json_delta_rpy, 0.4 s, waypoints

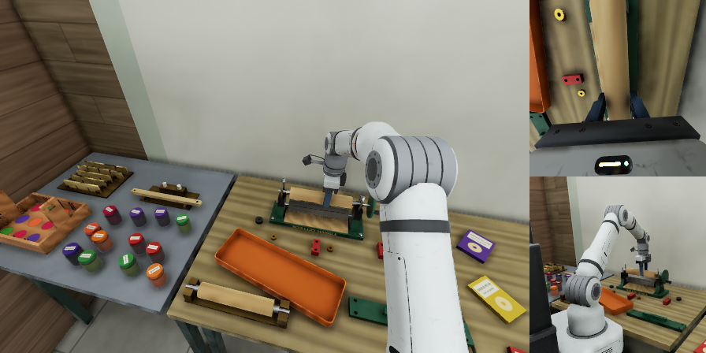R 649 263 127, -1 0 -100, 98 21 -1, 41. Camera 2 188 727, 69 34 -63, 44 -90 0

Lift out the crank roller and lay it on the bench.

{"arm": {"position": {"x": -4.3, "y": -6.6, "z": 75.8}, "rotation": {"roll": 0.0, "pitch": -0.1, "yaw": 0.2}, "grip": 0.28}}
